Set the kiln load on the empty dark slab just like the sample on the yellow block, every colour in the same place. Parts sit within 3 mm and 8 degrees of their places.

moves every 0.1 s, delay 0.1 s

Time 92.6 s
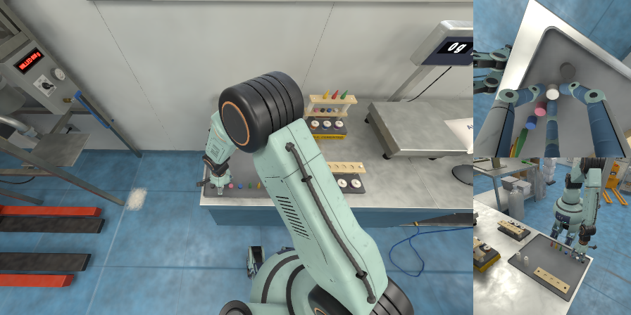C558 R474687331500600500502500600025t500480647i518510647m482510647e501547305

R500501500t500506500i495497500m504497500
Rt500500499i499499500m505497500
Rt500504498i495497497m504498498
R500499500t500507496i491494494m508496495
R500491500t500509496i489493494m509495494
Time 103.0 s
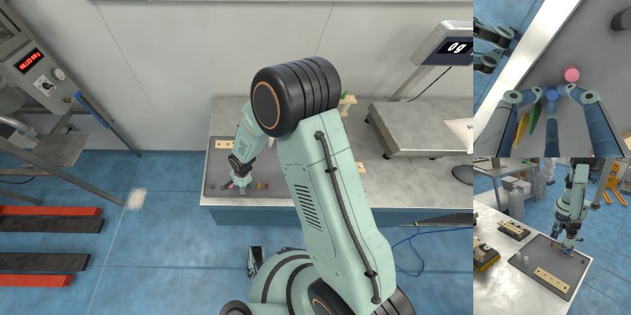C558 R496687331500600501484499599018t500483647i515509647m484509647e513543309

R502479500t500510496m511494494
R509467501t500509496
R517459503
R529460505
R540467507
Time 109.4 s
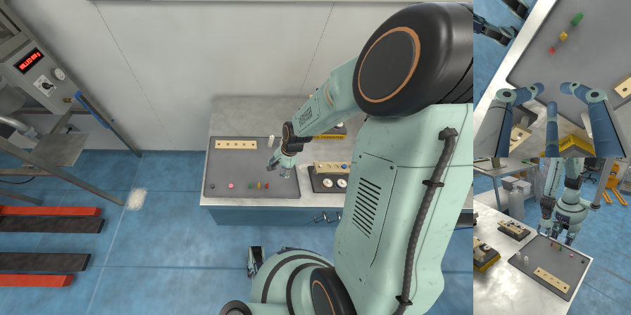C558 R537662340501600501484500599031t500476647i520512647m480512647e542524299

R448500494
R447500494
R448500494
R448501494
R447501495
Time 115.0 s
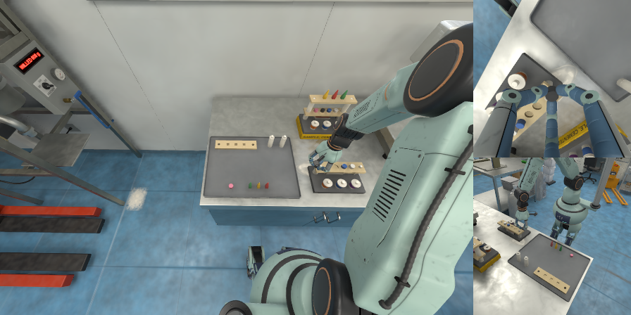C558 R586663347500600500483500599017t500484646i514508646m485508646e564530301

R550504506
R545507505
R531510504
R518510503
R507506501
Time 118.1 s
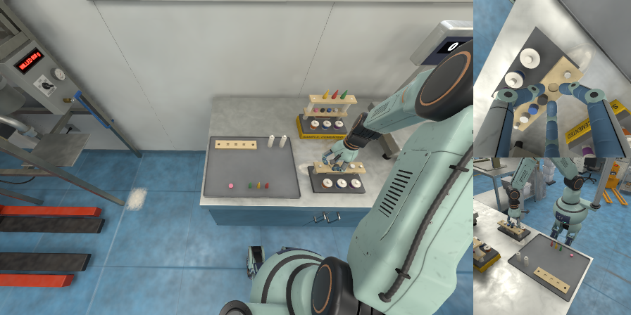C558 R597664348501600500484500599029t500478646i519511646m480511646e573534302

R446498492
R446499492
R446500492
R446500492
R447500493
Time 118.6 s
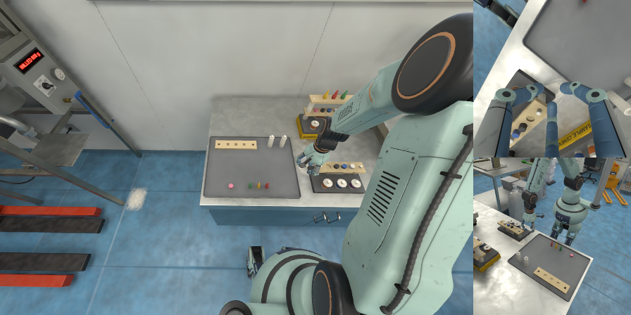C558 R567663343501600500484500599031t500476646i520511646m479512646e557527300

R447500492
R446500492
R447500492
R447500492
R447500493
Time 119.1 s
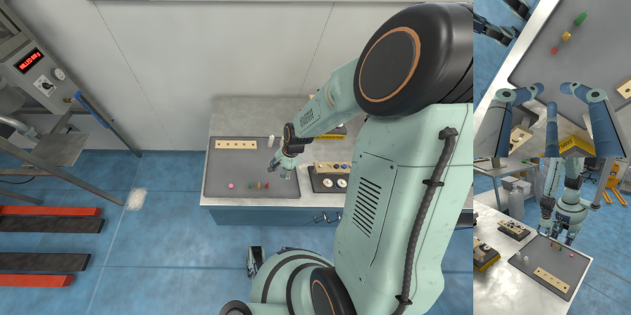C558 R541663339501600500484500599031t500476646i520511646m479512646e542525299

R447501493
R446502492
R447504492
R447507492
R448512493
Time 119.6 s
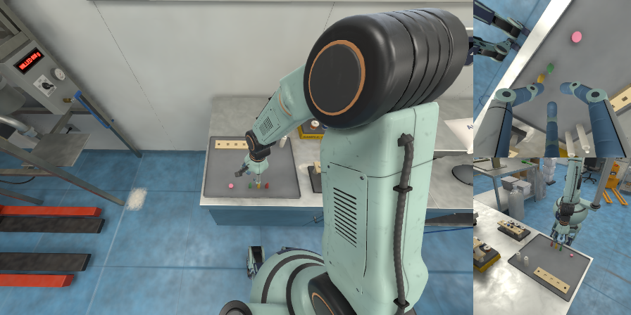C558 R508664334501600500484500599031t500476646i520511646m479512646e527526298

R451517493
R459526494
R469531495
R482528497
R493520499
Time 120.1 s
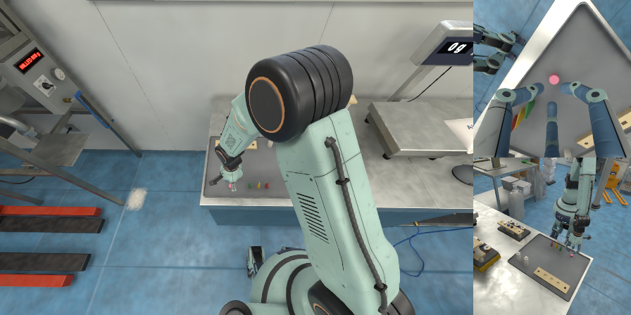C558 R486677331501600500484500599031t500476646i520511646m479512646e511536302

R499511500
hold
hold
hold
hold
R500505500
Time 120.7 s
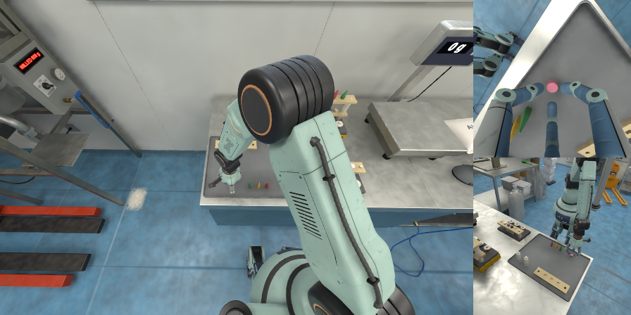C558 R485681331500600500484500599031t500476646i520511646m479512646e508540304

R500511500
R500513500
R500512500t500505500i496498500m504498500
R500508500
R500504500i496498500m504498500
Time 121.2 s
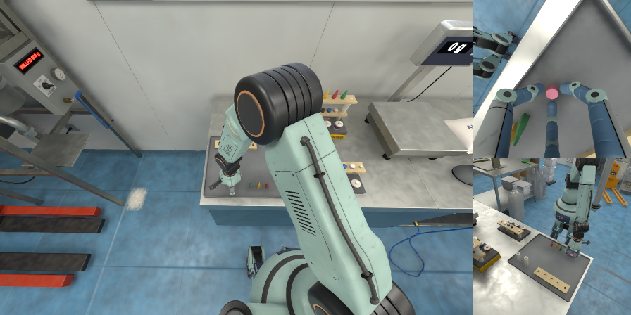C558 R485686331500600500484500599028t500479646i519511646m481511646e507544306

Rt500505500i496498500m504498500
Ri496498500m504498500
Rt500505500i496498500m504498500
Rt500501499i498499499m502499499
R501499500t500504498i494496497m506496497
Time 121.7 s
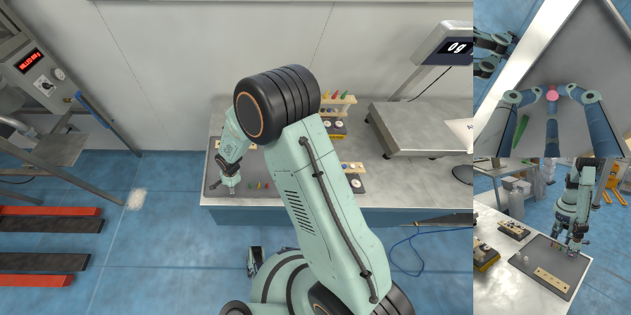C558 R485687331500600500484500599019t500484647i515509647m484509647e506545307

R501491500t500507496i490494494m510494494
R501480500t500509496i489494494m511494494
R507468501
R515460503
R527462505
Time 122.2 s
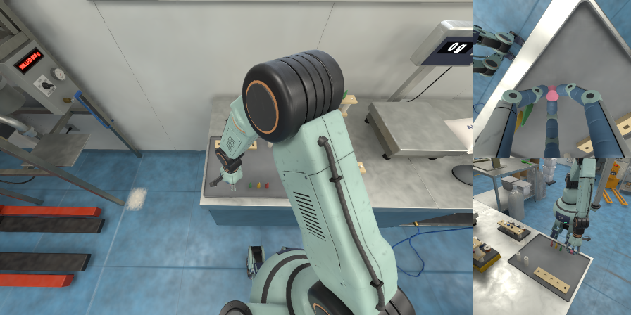C558 R487678331500600500484500599017t500484646i514508646m485509646e510538303

R537468506500500500500m510494495
R544476507
R548483508
R550490509
R551494509
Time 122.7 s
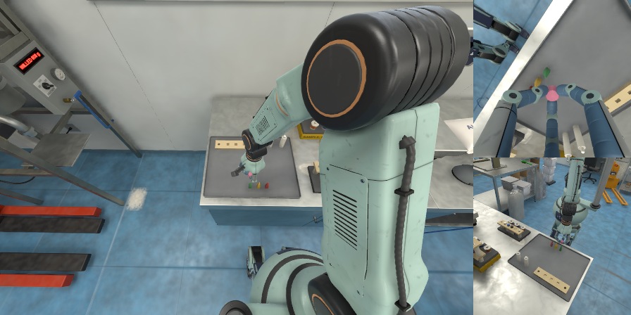C558 R510662335499600501484499599017t500484646i514508646m485508646e526525297

R551497508
R551499508
R551500508
R552500509
R552500509
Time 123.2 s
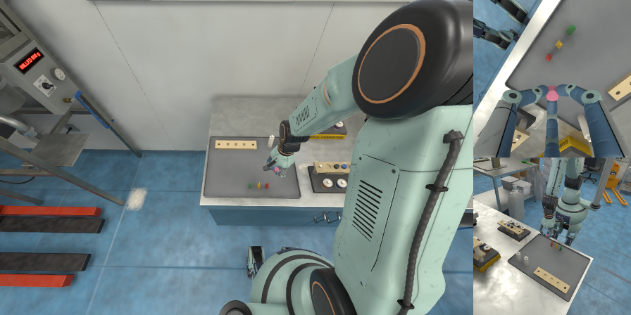C558 R538661340499600500484500599017t500484646i514508646m485508646e541523297

R552501508
R552501508
R551500509
R552501508
R551502508
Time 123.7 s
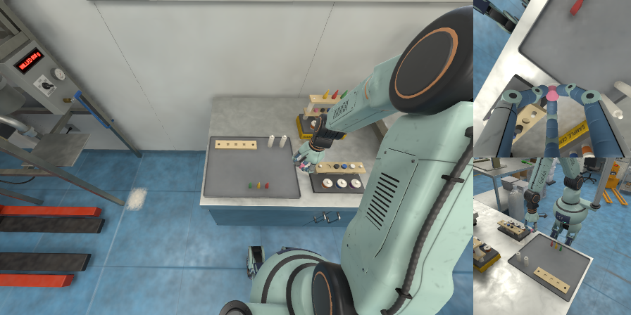C558 R567661344499600500484500599017t500484646i514508646m485508646e555525299

R551504508
R551506508500500498500
R547508508
R542510507
R528512504
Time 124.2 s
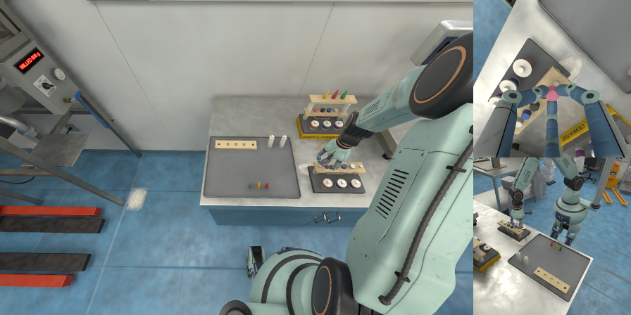C558 R592663349500600500483500599017t500484646i514508646m485508646e569532302

R515512502
R505508501
hold
hold
hold
hold
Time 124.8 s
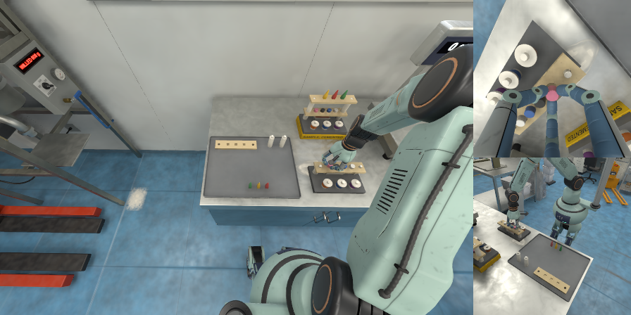C558 R600668350501600500484500599017t500484646i514508646m485508646e574537305

R500501500
R500503500499500500500
R500504499
R500504499
R500503500
R500503500
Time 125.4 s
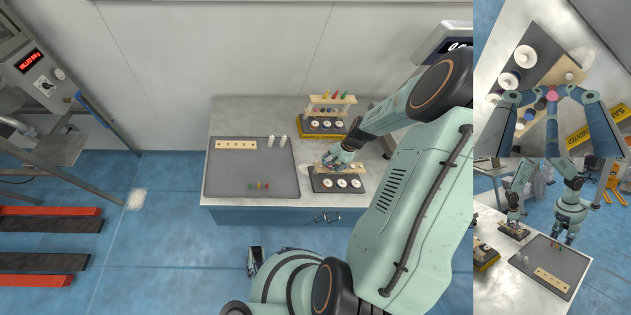C558 R600670349501600499484501599017t500484646i514508646m485508646e574538306

R500504500
R500504500
R500503500
R500502500
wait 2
Rt500504498i495497498m505497498
R500501500t500501500i499500500m501500500
Rt500498500i502501500m498501500
R500499500500501501500t500496500i503502500m496502500
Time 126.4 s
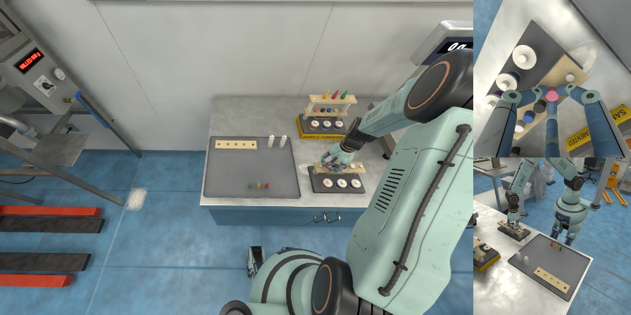C558 R600671350501600499484501599018t500484646i515508646m485509646e574539306

R499492502t500496500i503502500
R496483505500502500500
R483480516500503500500t500498500i502501500
R470483528500504500500t500495500i504503500m497502500
R463489535500505500500t500495500m497502500
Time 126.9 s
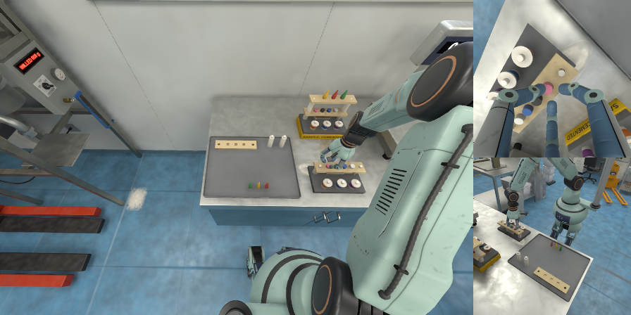C558 R597665353500600499487501599026t500479646i518510646m481511646e571536305

R461494538501505500500i503502500m497502500
R460497538501504501500i502501500
R460499537500504501500
R460501537500504501500
R460502538501504501500
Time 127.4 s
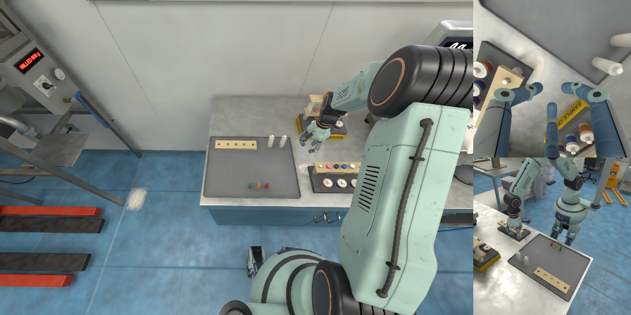C558 R576661373500600499495501600035t500474646i522513646m478513646e560540312

R462502536501504500500
R466503532501503500500
R474504524
R484504515
R493503507
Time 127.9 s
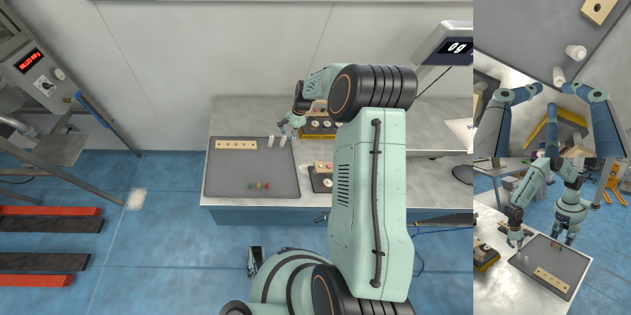C558 R557662391500600500501500600036t500474646i522513646m478513646e551551320

hold
hold
R500500500
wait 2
R500509500
R500519500
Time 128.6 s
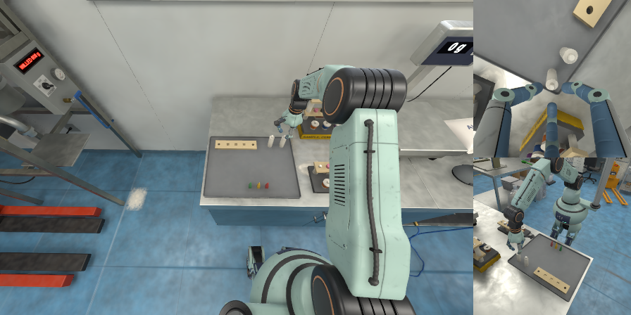C558 R555663393500600500501500600036t500474646i522513646m478513646e550553321

R500524500
R500525500
R500522500
R500517499t500505500i496498500m504498500
R500510500
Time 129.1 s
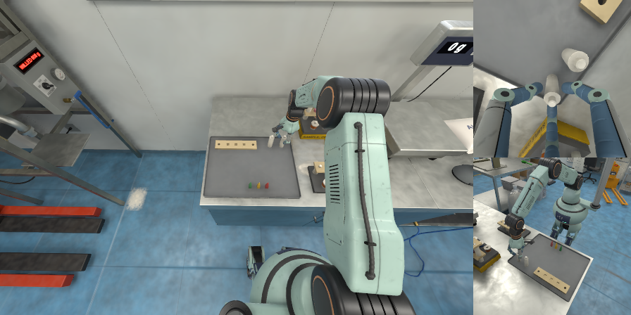C558 R555675393500600500501500600036t500474646i522513646m478513646e550560325

R500505500t500505500i496498500m504498500
Rt500505500i496497500m504498500
Rt500505500i496497500m504498500
Rt500505500i496497500m504498500
Rt500502499i498499499m502499499
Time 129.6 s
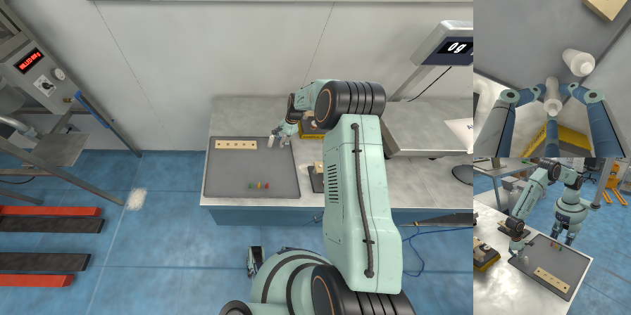C558 R555678393500600500501500600023t500481647i517510647m483510647e550562325

Rt500505498i494496497m506496497
Rt500508495i490494494m510494494
R500499500t500509495i489493494m511493494
R500490500t500508496i490494495
R502480499m510494495
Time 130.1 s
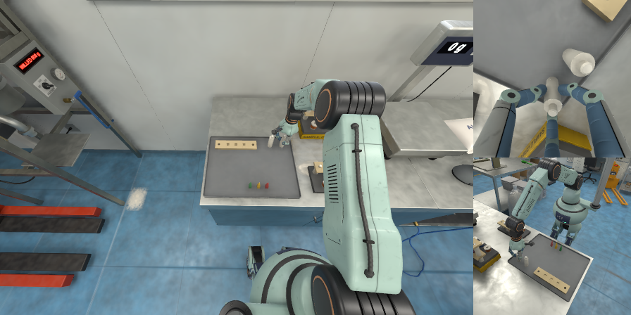C558 R555678393500600500501500600021t500482646i516510646m484510646e550562325

R507468497
R513459494
R523461488
R533466483
R539474480
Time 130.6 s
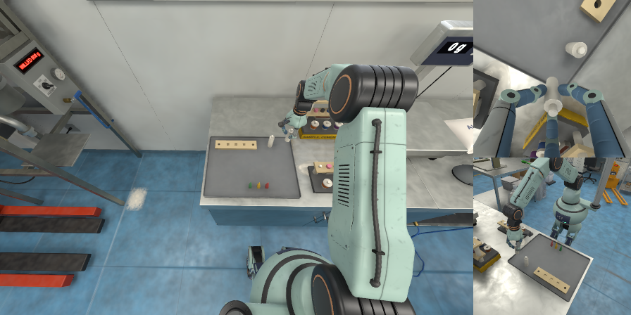C558 R561661390500600501501499600021t500482646i516510646m484510646e553549319

R543482478
R544489477
R545493477
R546496476
R546499476
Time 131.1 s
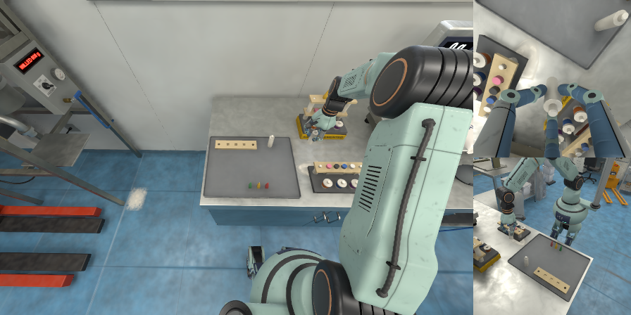C558 R584652377500600501501499600021t500482646i516510646m484510646e564539310

R546499476
R546500475
R545500476
R546501476
R545502476
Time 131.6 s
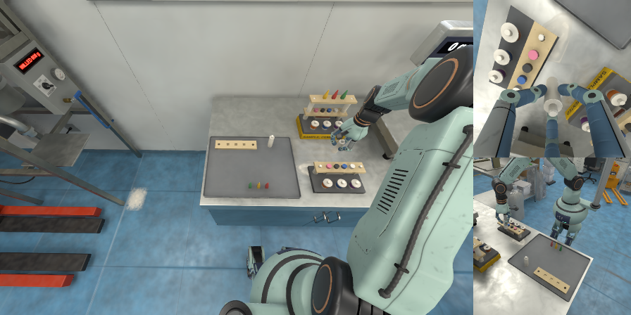C558 R610651364500600501501499600021t500482646i516510646m484510646e576537304

R545503476
R543504477
R538506480
R527508486
R515508492
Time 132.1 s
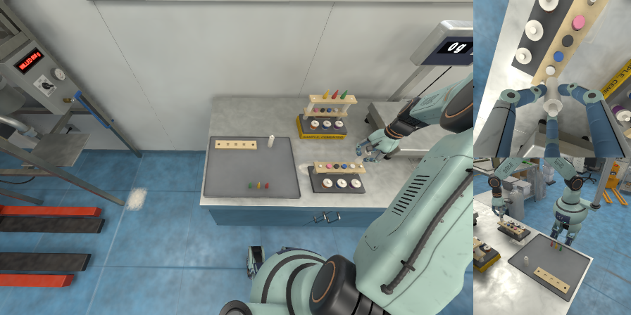C558 R633654351500600500501500600021t500482646i516510646m484510646e588540300

R507505496
hold
hold
hold
hold
R499501500
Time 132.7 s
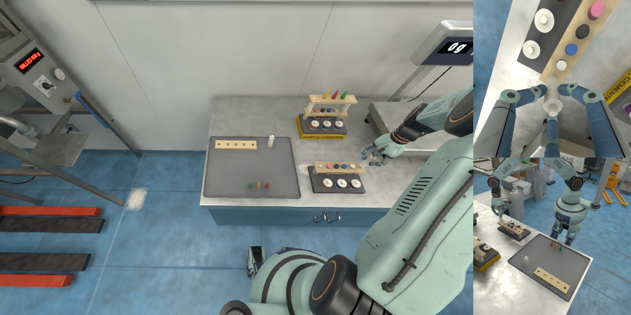C558 R638656349500600500501500600021t500482646i516510646m484510646e591542299

R499503499501500500500
R500504499502500500500
R501504499
R500505499
R500505500
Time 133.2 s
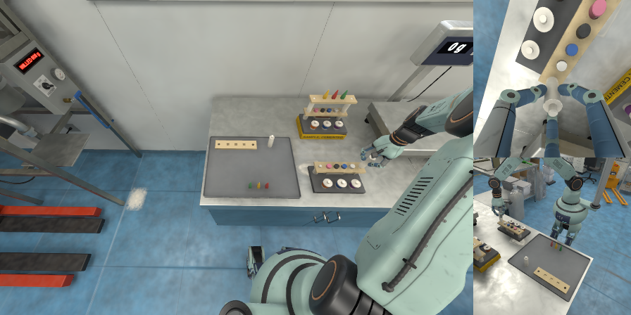C558 R638658349500600502501498600021t500482646i516510646m484510646e591542299

R500504500
R500504500i490494495m509493495
R499504500
R500504500
R500504500
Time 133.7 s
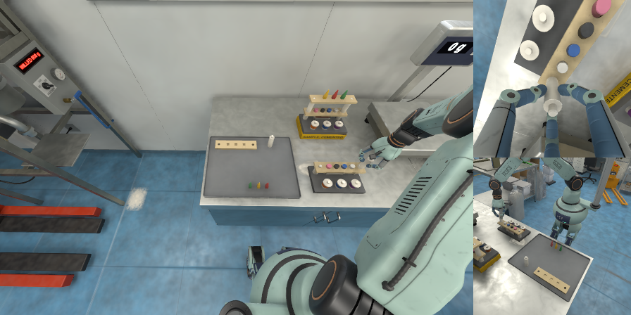C558 R637660349500600502501498600021t500482646i516510646m484509646e591543300

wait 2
Rt500506497i492495496m508495496
R500500500t500502499i497498499m503498499
Rt500499500i501500500m499500500
R500498500t500497500i503502500m497501500
R500490500t500496500i504502500m496502500
R499480500
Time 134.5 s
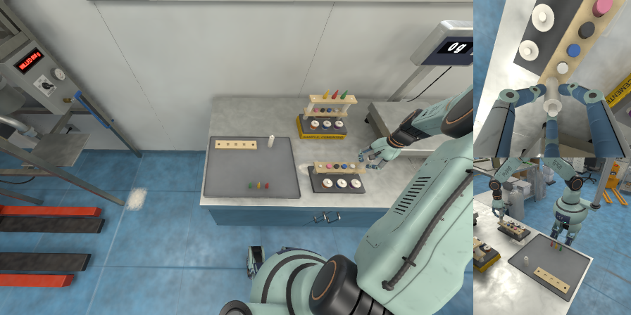C558 R638661349500600502501498600025t500480646i517510646m482510646e592543300

R492472503t500497500
R483468508m499501500
R468477515t500498500i501501500
R456490521t500498500i502501500m499502500
R451497523499500500500
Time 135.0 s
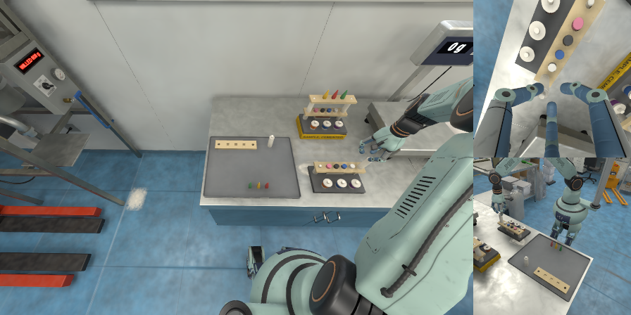C558 R630647352500600502501498600032t500476646i520512646m479512646e584535298

R450498522
R449499522
R449499523
R451500522
R451500522
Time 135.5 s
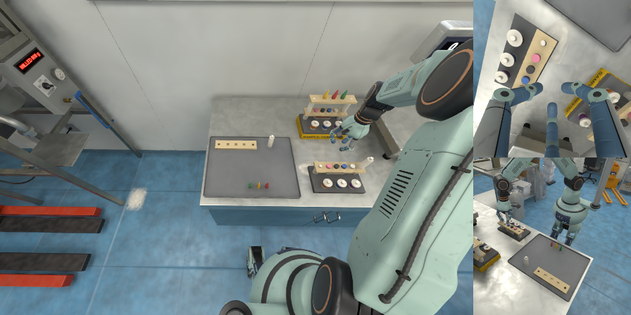C558 R602646365501600501501499600035t500474646i522513646m478513646e571533302

R450500523500500501500
R450500522
R450501522
R450501522
R450503522
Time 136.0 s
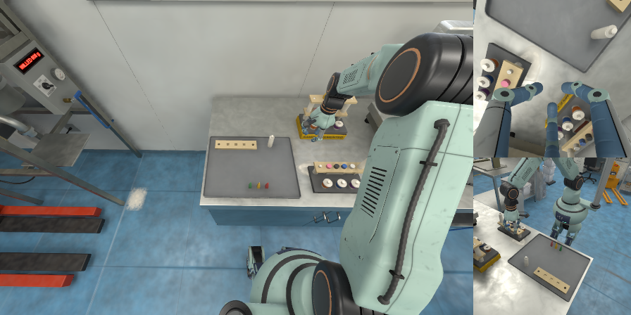C558 R574646377501600501501499600035t500474646i522513646m478513646e558535308

R451506522
R452511522500500500500
R454516521
R460524518500500501500
R469530513
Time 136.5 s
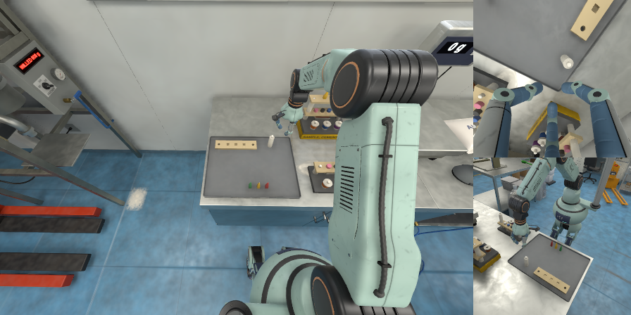C558 R547651389501600500501500600035t500474646i522513646m478513646e546543316

R482527508
R493520503
R499511500
hold
hold
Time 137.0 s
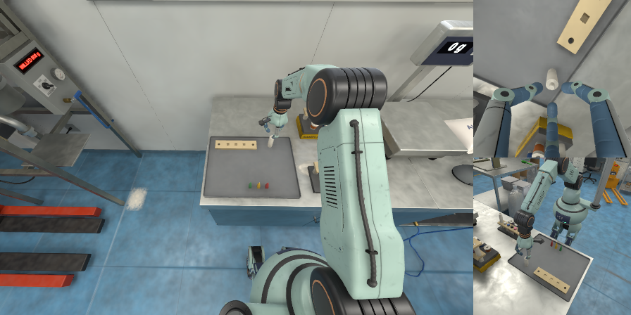C558 R538663393500600500501500600035t500474646i522513646m478513646e542553321

hold
hold
R500509500
R500519500
R501525500
R501525500
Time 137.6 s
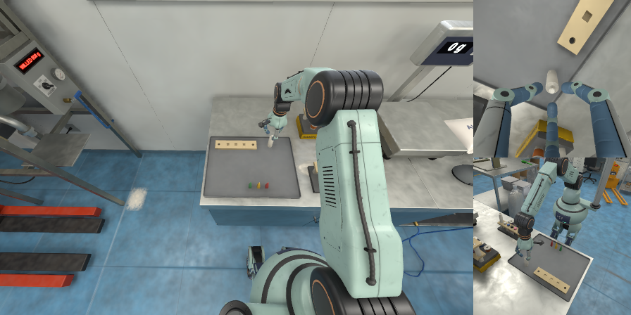C558 R538666393500600501501499600035t500474646i522513646m478513646e542555323

R500522500
R500517500t500504500i496498500m504497500
R500510500
R500505499t500504500i496498500
Rt500504500i496498500m504498500
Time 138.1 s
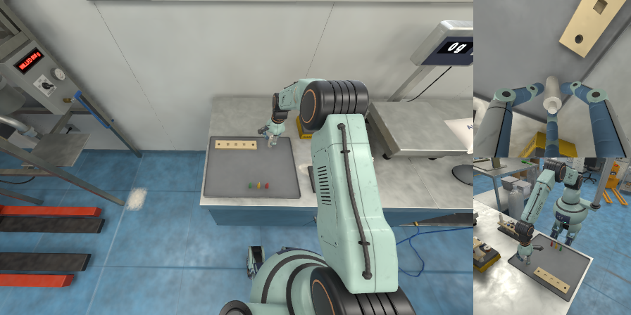C558 R539678393500600501501499600030t500477646i520512646m480511646e542562325

Rt500504500i496498500m504498500
Rt500504500i496497500m504498500
Rt500499500i499499500m501500500
Rt500503499i495497498m505497498
Rt500506497i491495495m509495495
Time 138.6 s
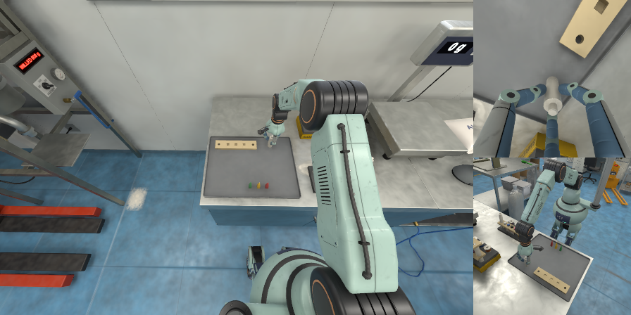C558 R538678393500600501501499600023t500481647i517510647m483510647e542562325

R500499500t500509496i488493494m511493494
R500491500
R501481500m510495495
R505470496i490494495
R510462492
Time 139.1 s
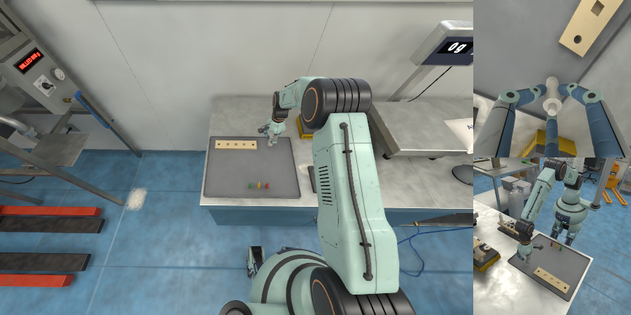C558 R539674393500600501501499600021t500482646i516510646m484509646e542559324

R519464485
R527469478
R532477473
R535484471
R537491469499500499500
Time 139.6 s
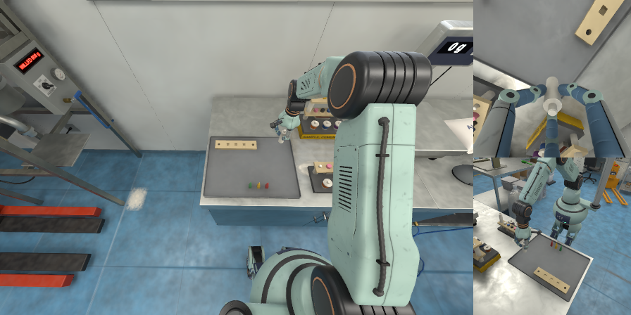C558 R550657383500600501501499600021t500482646i516510646m484509646e548542314

R538495469
R538498468
R538499468
R538500469
R537501469
